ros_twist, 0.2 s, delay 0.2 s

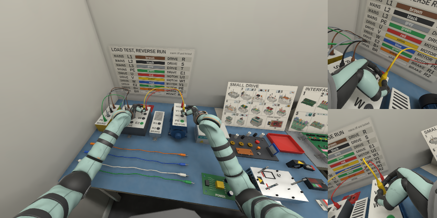R 583 -177 184, 57 70 -43, 76 -64 -4, 2, tips 15 29 90, 15 48 91, 5 38 52. L 680 40 134, 36 -83 -43, -90 -43 8, 2, tips 15 -29 90, 16 -48 91, 5 -38 53. Base. Head -7 36. Camera 133 -11 602, 74 -10 -66, -12 -99 1

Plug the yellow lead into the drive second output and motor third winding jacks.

right_twist: {linear: {x: 0.000, y: 0.000, z: 0.000}, angular: {x: 0.00, y: 0.00, z: 0.00}}
right_gripper: {position: 0.000}
right_thumb: {thumb_x: 0.000, thumb_y: 0.000, thumb_z: 0.000}
right_index: {index_x: 0.000, index_y: 0.000, index_z: 0.000}
right_middle: {middle_x: 0.000, middle_y: 0.000, middle_z: 0.000}
left_twist: {linear: {x: 0.000, y: 0.000, z: 0.000}, angular: {x: 0.00, y: 0.00, z: 0.00}}
left_gripper: {position: 0.000}
left_thumb: {thumb_x: 0.000, thumb_y: 0.000, thumb_z: 0.000}
left_index: {index_x: 0.002, index_y: 0.000, index_z: -0.005}
left_middle: {middle_x: 0.000, middle_y: 0.000, middle_z: 0.000}
cmd_vel: {linear: {x: 0.000, y: 0.000}, angular: {z: 0.00}}
head: {pan: 0.00, tilt: 0.00}
